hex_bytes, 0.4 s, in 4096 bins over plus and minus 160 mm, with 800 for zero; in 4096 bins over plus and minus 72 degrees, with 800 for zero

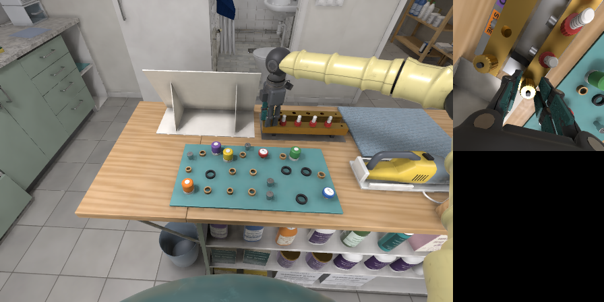R 171 540 705, 0 100 0, 24 -1 -97, 35. Base. Camera 622, 0 72 70, 100 0 0

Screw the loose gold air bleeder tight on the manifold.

7FE8028027FF80157AFFF800800800
